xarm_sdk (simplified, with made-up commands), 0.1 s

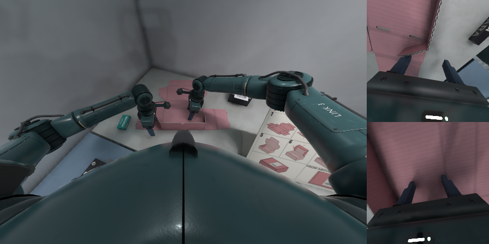R 534 -36 16, 0 20 -98, 100 2 0, 66. L 423 149 51, -1 0 -100, -100 -2 1, 79. Base. Head 0 56. Camera 97 0 569, 56 0 -83, 0 -100 0
right.set_servo_cartesian([534.2, -35.7, 16.3, 179.9, -11.6, 91.0])
right.set_gripper_position(509)
left.set_servo_cartesian([423.1, 149.3, 51.0, 179.5, 0.0, -88.7])
left.set_gripper_position(612)
base.move(0.0, 0.0, 0.0)
head.move(0.0, 56.0)

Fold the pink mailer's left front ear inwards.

right.set_servo_cartesian([534.2, -35.5, -0.5, 179.5, -11.8, 91.0])
right.set_gripper_position(505)
left.set_servo_cartesian([436.1, 125.3, 50.0, 179.6, 0.0, -88.7])
left.set_gripper_position(614)
base.move(0.1, 0.1, 0.0)
